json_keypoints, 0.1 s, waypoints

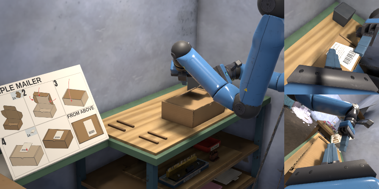R 412 -35 1002, 13 99 1, 57 -8 82, 0. L 490 25 1008, 25 -62 -74, -93 -38 0, 0. Base. Camera -379 1650 1606, 52 -78 -34, -83 -55 0
{"right": {"points": [396.8, -154.1, 1001.8, 406.6, -34.3, 994.3, 418.0, -35.9, 1010.7]}, "left": {"points": [459.9, 99.6, 1097.3, 480.5, 21.3, 1008.1, 499.0, 28.9, 1008.0]}, "base": [0.0, 0.0, 0.000]}

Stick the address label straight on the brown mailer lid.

{"right": {"points": [382.9, -151.9, 975.8, 392.7, -32.3, 966.6, 404.2, -33.6, 983.1]}, "left": {"points": [451.0, 70.9, 1075.6, 471.7, -7.4, 986.6, 490.3, 0.1, 986.5]}, "base": [0.1, 0.3, -0.001]}
